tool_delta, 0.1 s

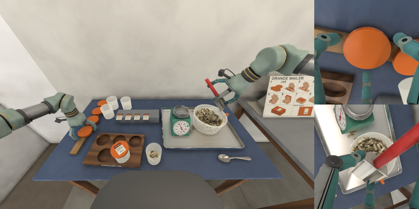R 299 319 428, -37 89 27, 68 7 73, 88, tips 0 -11 147, 67 40 145, -53 42 145. L -460 558 402, 1 100 -1, -67 1 74, 96, tips 0 57 147, 48 -28 147, -49 -28 146. Base. Head 0 40. Camera 1368, 0 65 76, 100 0 0

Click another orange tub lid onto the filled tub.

R500500500500500500485t500522486i499490502m505479502 L499500502499500499501t500500500i500500500m500500500 B500500500 E500500
